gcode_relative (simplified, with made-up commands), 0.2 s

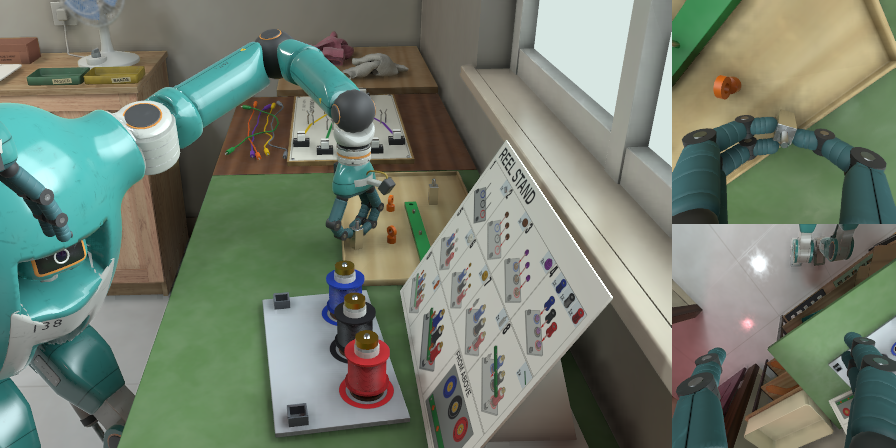R 379 -223 280, 0 0 -100, 0 100 0, 126, tips 0 -75 146, 12 74 147, -12 74 147. L 424 405 27, 0 -1 -100, -16 -99 1, 12, tips 0 16 129, 12 -14 131, -12 -12 129. Base. Camera 1009 -551 628, -49 74 -46, 84 54 -2

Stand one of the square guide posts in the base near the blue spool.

T2 G91 G1 X0.0 Y0.0 Z0.0 A0.0 B0.0 C0.0 S0.0
T2 M100 (thumb) 0.0 -7.7 -5.5
T2 M100 (index) 0.0 6.7 -4.5
T2 M100 (middle) 0.0 6.8 -4.0
